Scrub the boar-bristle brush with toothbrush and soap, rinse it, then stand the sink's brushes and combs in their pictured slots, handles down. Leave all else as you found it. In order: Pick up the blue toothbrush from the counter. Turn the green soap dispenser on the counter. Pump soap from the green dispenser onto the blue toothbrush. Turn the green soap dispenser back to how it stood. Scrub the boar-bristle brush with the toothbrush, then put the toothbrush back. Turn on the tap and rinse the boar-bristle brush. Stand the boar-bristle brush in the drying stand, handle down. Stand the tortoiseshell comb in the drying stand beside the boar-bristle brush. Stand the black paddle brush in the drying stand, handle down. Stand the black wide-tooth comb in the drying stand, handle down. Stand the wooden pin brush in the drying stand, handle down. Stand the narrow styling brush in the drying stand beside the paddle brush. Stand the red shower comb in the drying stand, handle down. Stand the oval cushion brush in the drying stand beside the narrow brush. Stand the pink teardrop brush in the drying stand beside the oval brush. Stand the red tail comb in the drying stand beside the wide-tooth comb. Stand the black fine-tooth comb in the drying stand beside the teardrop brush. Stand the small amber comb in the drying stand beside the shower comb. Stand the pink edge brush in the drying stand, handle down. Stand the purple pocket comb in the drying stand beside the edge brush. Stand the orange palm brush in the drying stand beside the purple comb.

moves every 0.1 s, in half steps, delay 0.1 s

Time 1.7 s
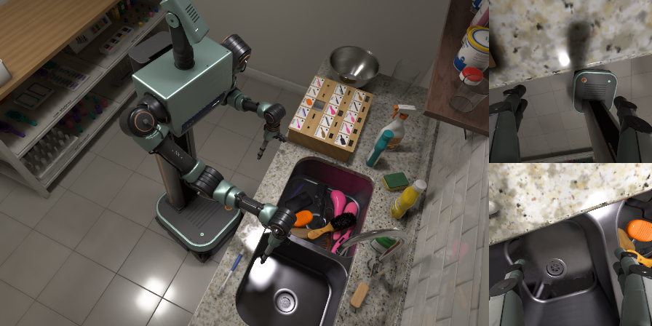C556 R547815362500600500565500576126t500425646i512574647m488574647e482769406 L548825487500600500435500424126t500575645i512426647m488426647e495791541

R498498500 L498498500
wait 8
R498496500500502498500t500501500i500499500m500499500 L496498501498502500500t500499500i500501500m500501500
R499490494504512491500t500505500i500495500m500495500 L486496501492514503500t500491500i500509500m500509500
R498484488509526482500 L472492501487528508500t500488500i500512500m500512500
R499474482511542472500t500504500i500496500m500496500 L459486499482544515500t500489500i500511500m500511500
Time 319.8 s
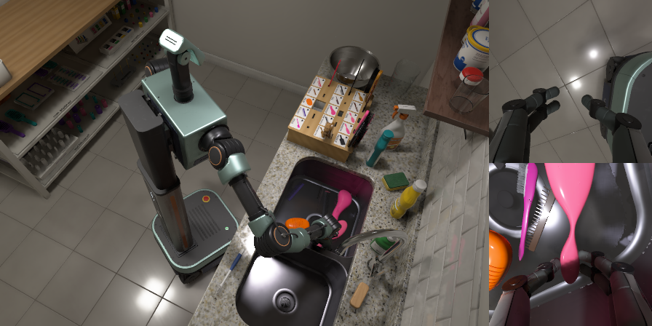C556 R601861379502600499565498424025t500478645i512520646m488520646e538761348 L429948544499599515554514417032t500525645i512476647m488477646e417814515

Rt500492501m500508500
Rt500497500i500504500m500503500
Ri500501500
hold
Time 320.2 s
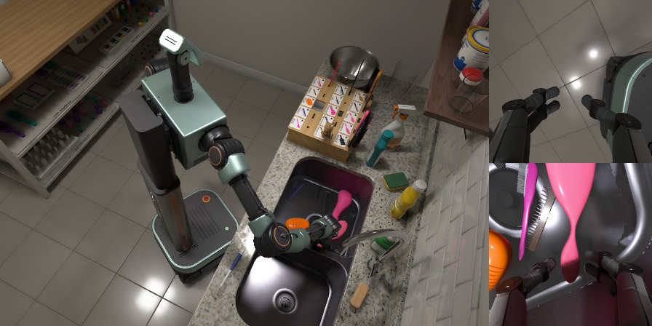C556 R600861379502600499565498424042t500470646i512529646m488529647e538761348 L429948544499599515554514417032t500525645i512476647m488477646e417814515

hold
hold
hold
hold
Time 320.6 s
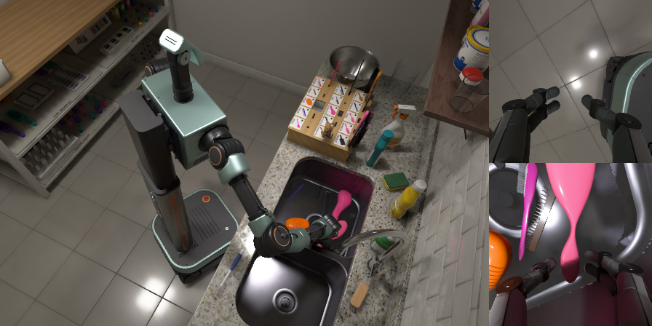C556 R600861379502600499565498424041t500470645i512529646m488529647e538761348 L429948544499599515554514417032t500525645i512476647m488477646e417814515

R500486500
R500474500
R500468500
R498470500
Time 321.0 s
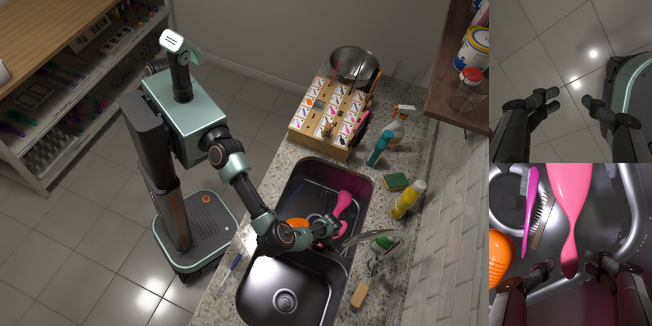C556 R601858379502600499565498424041t500470645i512529646m488529647e540757348 L429948544499599515554514417032t500525645i512476647m488477646e417814515

R501472508t500493500i500507500m500507500e558406526
R513476518504500499500t500485500i500515500m500516500e523466512
R524480522506500497500t500482500i500517500m500518500e474548489
R529486523e452606484
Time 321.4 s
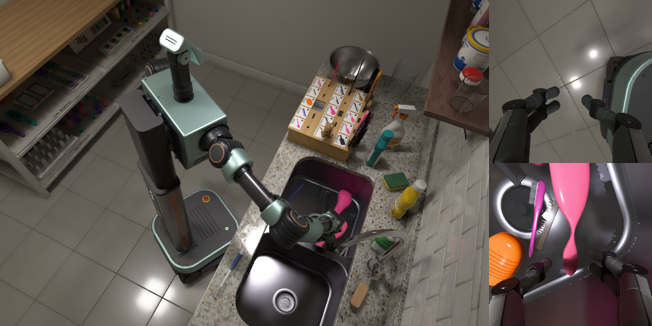C556 R603853381503600501565499424060t500461646i512538647m488538647e549742351 L429948544499599515554513417032t500525645i512476647m488477646e418814515

R529492525500500500500
R529494527i500503500
R536494528496500503500
R543494533493500505500
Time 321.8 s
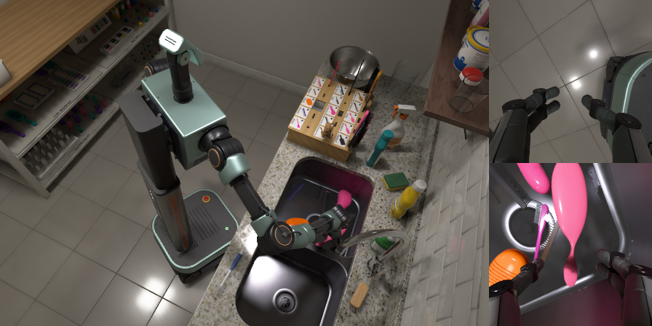C556 R609851386503600501565499424079t500451645i512547646m488547647e541763351 L429948544499599515554514417032t500525645i512476647m488477646e418814515

R546496538492502510500
R546496542488502512500
R549494546485502517500
R545494545485500517500
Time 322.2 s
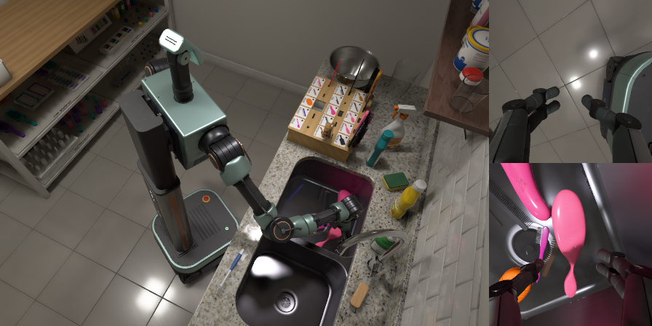C556 R619851393494600495564500423079t500451645i512548647m488547647e545783368 L429948544499599515554514417032t500525645i512476647m488477646e418814515

R535494538486500515500
R521496527490500510500
R508496513493500505500
hold
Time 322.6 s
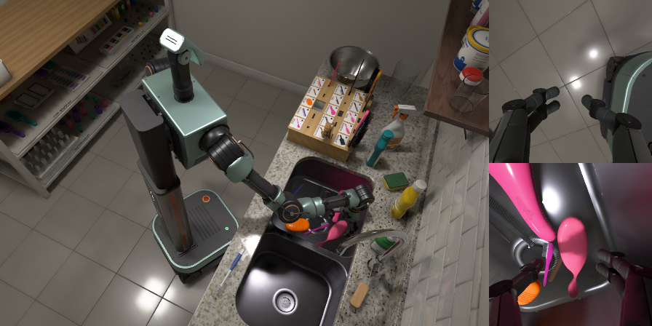C556 R625850400484598487564501423079t500451645i512548647m488547647e556787390 L429948544499599515554513417032t500525645i512476647m488477646e418814515

hold
hold
hold
hold
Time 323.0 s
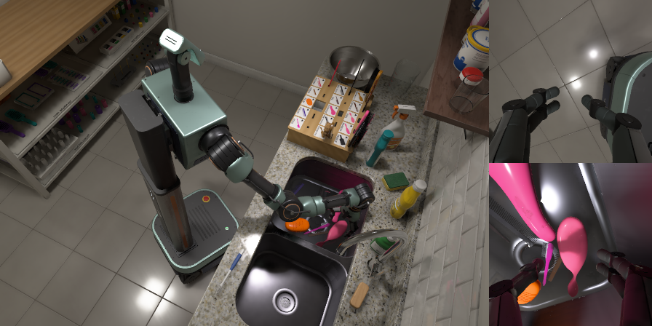C556 R625850400484598486564500423079t500451645i512548647m488547647e557787392 L429948544499599515554513417032t500525645i512476647m488477646e418814515

Rt500506500i500495500m500495500
hold
Ri500495500m500495500
Rt500499500i500499500m500499500
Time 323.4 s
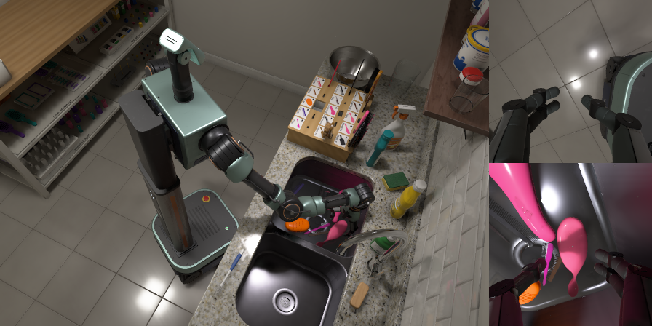C556 R625850400484598486564500423070t500456645i512544646m488544647e557787392 L429948544499599515554513417032t500525645i512476647m488477646e418814515

Rt500506500i500495500m500495500
Rt500502500i500498500m500498500
Rt500508500i500493500m500494500
Rt500499500i500501500m500501500
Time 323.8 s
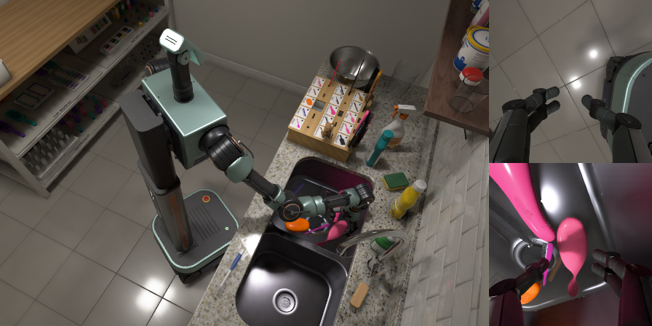C556 R625850400484598486564500423064t500459645i512541647m488540647e557787392 L429948544499599515554513417032t500525645i512476647m488477646e418814515

R498508500502500500500i500501500m500501500
R500524498504500499500
R499542496504502499500
R501550496504502499500
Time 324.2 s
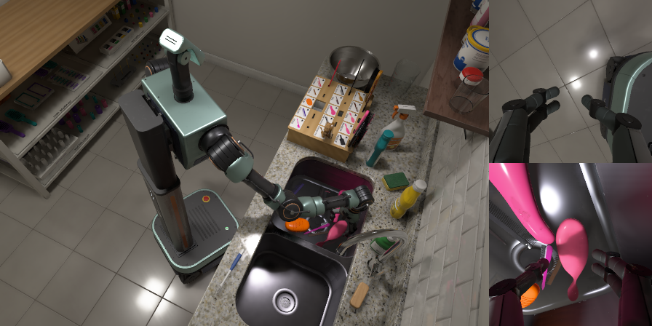C556 R626854400484598488564501423064t500459645i512540647m488540647e557787392 L429948544499599515554513417032t500525645i512476647m488477646e418814515

R499546496
R500530498502500498500
R498516500
hold
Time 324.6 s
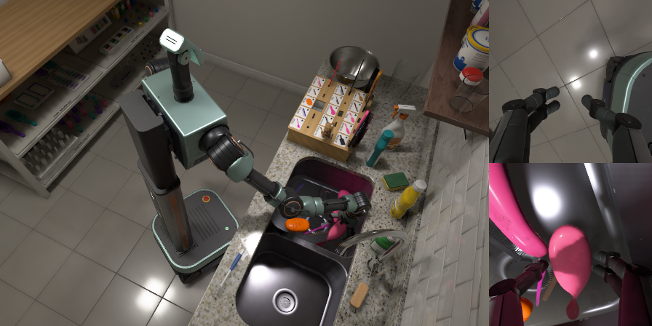C556 R626862399484598490563502422065t500458645i512540647m488541647e558788395 L429948544499599515554513417032t500525645i512476647m488477646e418814515

hold
Rt500504500i500496500m500496500
Rt500505500i500495500m500495500
Rt500505500i500495500m500495500
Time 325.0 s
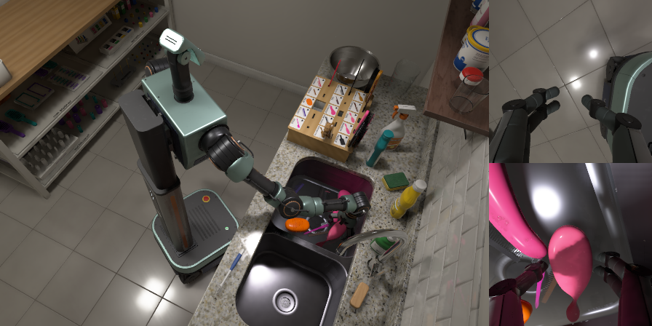C556 R626863399485598490563502422061t500460646i512539647m488539647e558788396 L429948544499599515554513417032t500525645i512476647m488477646e418814515

Rt500505500i500495500m500495500
Rt500505500i500495500m500495500
Rt500505500i500495500m500495500
Rt500505500i500495500m500495500
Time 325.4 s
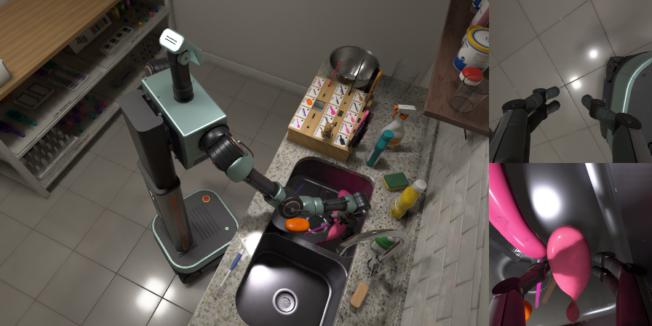C556 R626863399485598490563502422050t500466646i512533647m488533647e558788396 L429948544499599515554513417032t500525645i512476647m488477646e418814515

Rt500505500i500495500m500495500
Rt500501500i500495500m500499500
Rt500499500i500495500m500501500
Rt500504499i500498499m500497499
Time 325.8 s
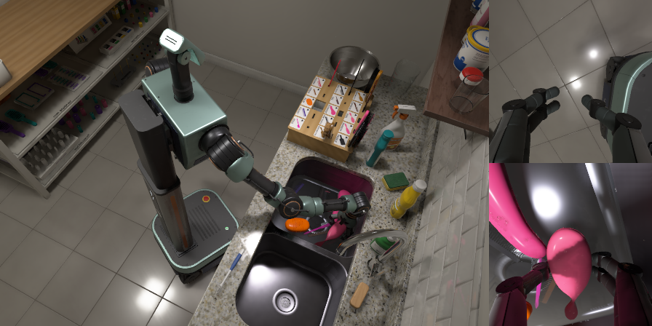C556 R626863399485598490563502422042t500469646i512528647m488530647e558788396 L429948544499599515554513417032t500525645i512476647m488477646e418814515

Rt500513497i500492498m500490498
Rt500521494i500486496m500484496
Rt500522492i500484495m500483495
Rt500522492i500483495m500483495
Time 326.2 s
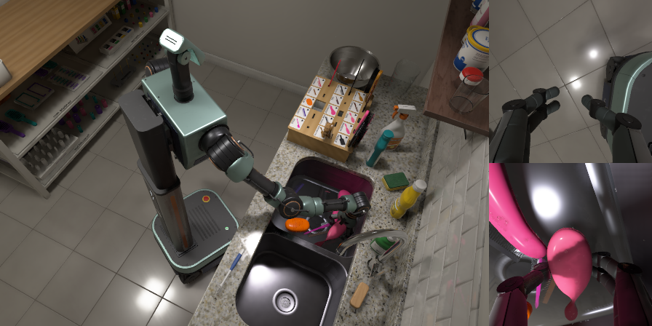C556 R626863399485598490563502422038t500473645i512527646m488528646e558788396 L429948544499599515554513417032t500525645i512476647m488477646e418814515

Rt500521493
Rm500483496
hold
hold
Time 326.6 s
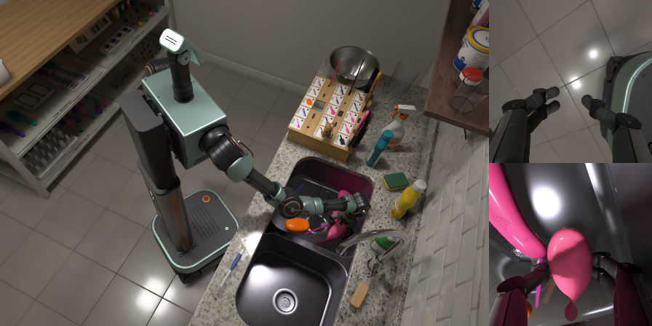C556 R626863399485598490563502422037t500473645i512527646m488528646e558788396 L429948544499599515554513417032t500525645i512476647m488477646e418814515

R498484500
R498466500
R500446500
R499430508500498498500
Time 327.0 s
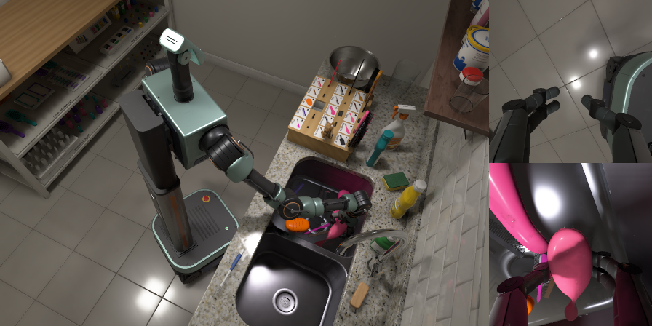C556 R626859399485598490563502422037t500473645i512527646m488528646e557788394 L429948544499599515554513417032t500525645i512476647m488477646e418814515

R499408527498496490500
R498392545496496480500
R505378550495496474500
R515372548497496470500
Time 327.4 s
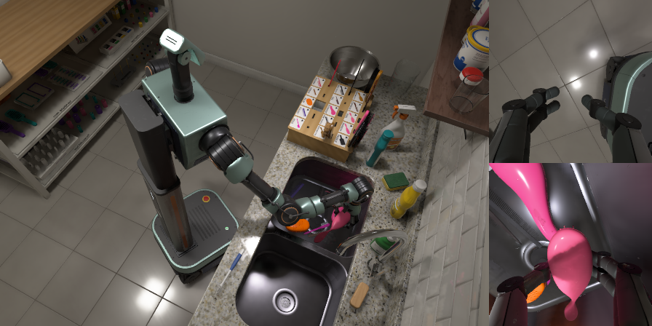C556 R627840405495599487565494424037t500473645i512527646m488528646e555788388 L429948544499599515554514417032t500525645i512476647m488477646e418814515

R530370539498498468500
R542374529500500465500
R552374519499504464500
R559376512499506464500
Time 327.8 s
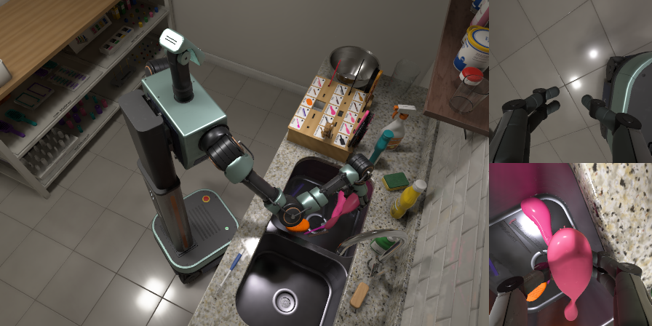C556 R634814412518597486562478425037t500473645i512527646m488528646e557784385 L429948544499599515554513417032t500525645i512476647m488477646e418814515

R561376509500508465500
R560378507500510465500
R560376505500512465500
R558376504499512464500
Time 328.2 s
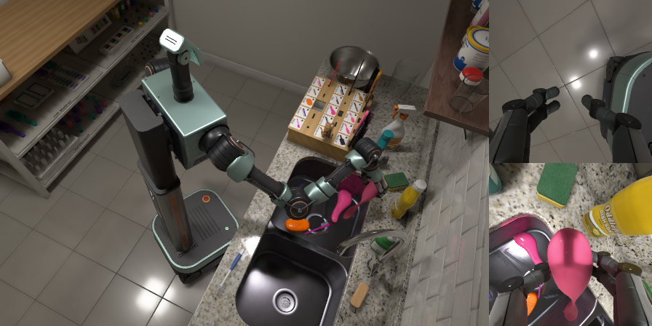C556 R648789414540590483550463421037t500473645i512527646m488528646e564778390 L429948544499599515554514417032t500525645i512476647m488477646e418814515

R553376502501514463500
R551376501501516461500
R551376499502516457500
R547382500502516457500
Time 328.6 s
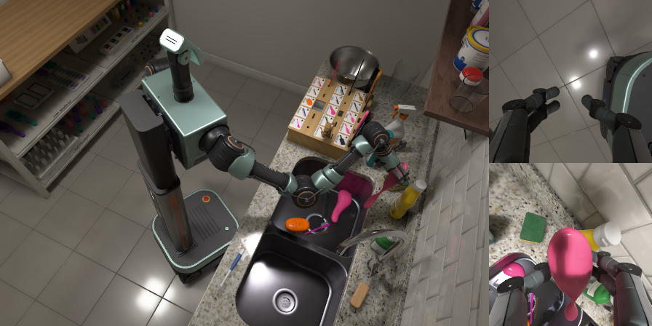C556 R660764414560577478530453417037t500473645i512527646m488528646e570771398 L429948544499599515554514417032t500525645i512476647m488477646e418814515

R538398497503514461500
R526424497501510469500
R512458498501506482500
hold
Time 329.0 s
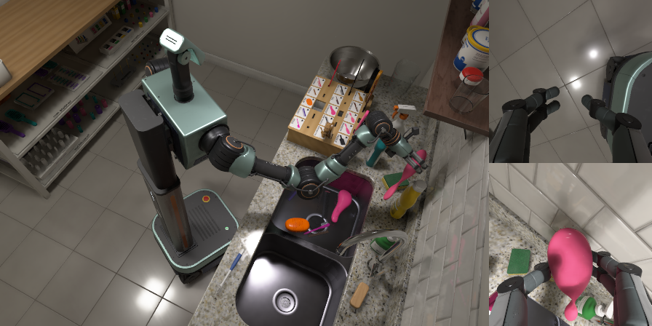C556 R668745413575560473511449415037t500473645i512527646m488528646e573766405 L429948544499599515554513417032t500525645i512476647m488477646e418814515

R498496500500500498500
hold
hold
B499501504
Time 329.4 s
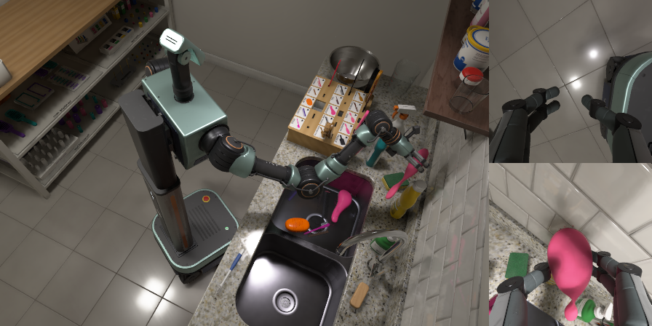C556 R669744413576559473509449415037t500473645i512527646m488528646e574766405 L429948544499599515554513417032t500525645i512476647m488477646e418814515

B495503516
B489506534
B484509551
B481511561
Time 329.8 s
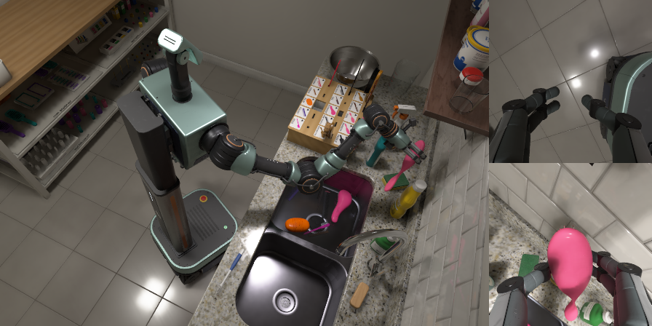C556 R668745426577560478515449415037t500473645i512527646m488528646e573766410 L420948542497599515559514421032t500525645i512476647m488477646e413814514

B480511564
B481510558
B486508545
B492505527
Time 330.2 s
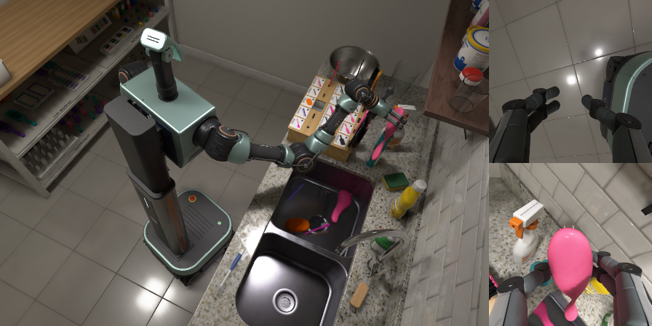C556 R659744463580559491529449419037t500473645i512527646m488528646e570766431 L396948534495599514572513432032t500525645i512476647m488477646e394814505

hold
hold
hold
hold
